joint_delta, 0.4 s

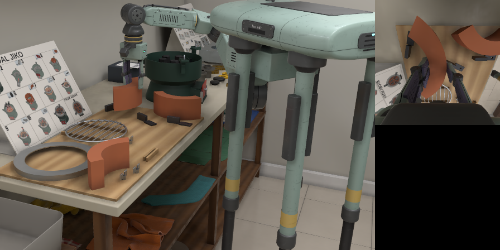R joints 27 114 -73 109 119 -98 141, 579 234 132, -1 -1 -100, -81 -59 1, 39. Torso joints 601. Base. Camera -934 1023 606, 78 -53 -35, -55 -83 3

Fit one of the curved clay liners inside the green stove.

R546554591391560391409489 B500500500
